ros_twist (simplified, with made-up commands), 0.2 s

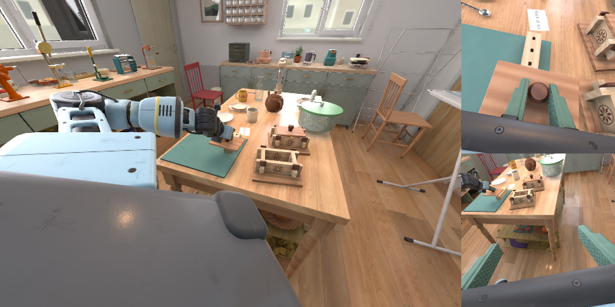R 378 -185 355, 38 84 -40, 92 -40 3, 110. L 374 659 126, 53 52 -67, 70 -72 0, 27. Base. Head 69 37. Camera 171 81 490, 28 75 -60, 94 -35 0

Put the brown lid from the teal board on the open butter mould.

right_twist: {linear: {x: 0.000, y: 0.000, z: 0.000}, angular: {x: 0.00, y: 0.00, z: 0.00}}
right_gripper: {position: 0.110}
left_twist: {linear: {x: 0.184, y: -0.152, z: 0.025}, angular: {x: -0.02, y: -0.03, z: 0.31}}
left_gripper: {position: 0.000}
cmd_vel: {linear: {x: 0.000, y: 0.000}, angular: {z: 0.00}}
head: {pan: 0.00, tilt: 0.00}
